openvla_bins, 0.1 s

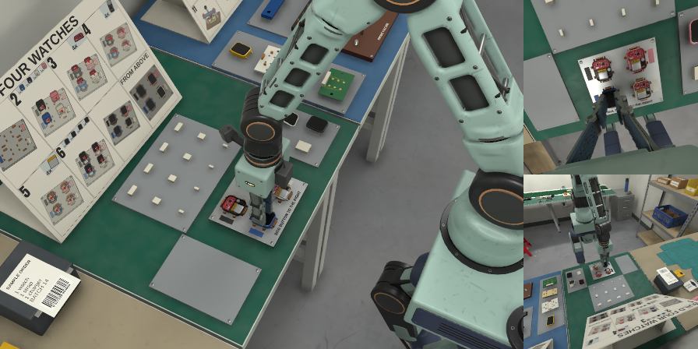R 1 68 1260, 0 57 82, 45 -73 51, 18. Base. Camera 1114, 0 -57 -82

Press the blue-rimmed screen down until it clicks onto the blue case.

128 124 124 128 128 128 81 128 128 128
